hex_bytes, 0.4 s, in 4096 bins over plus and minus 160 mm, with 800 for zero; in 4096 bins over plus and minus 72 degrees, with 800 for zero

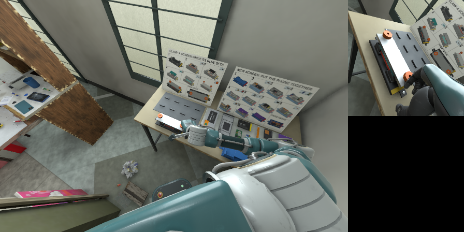R 59 628 286, -1 100 0, -17 0 99, 23, tips 15 20 124, 15 72 126, 7 43 74, -10 41 66, -21 39 60. Base. Head -18 57. Camera 691, 0 84 54, 100 0 0

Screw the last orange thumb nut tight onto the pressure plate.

8449E3810800800800C3080080080080281C8018008008008008008008008008007FF802802800800
